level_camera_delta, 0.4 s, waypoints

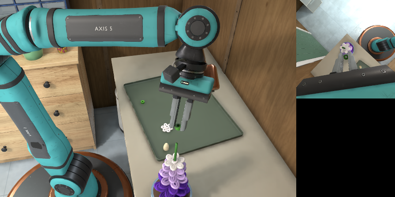R 69 466 422, -15 91 -38, -92 1 38, 15. Camera 785, 0 67 74, 100 1 0

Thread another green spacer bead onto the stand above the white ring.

R495503475499500500499
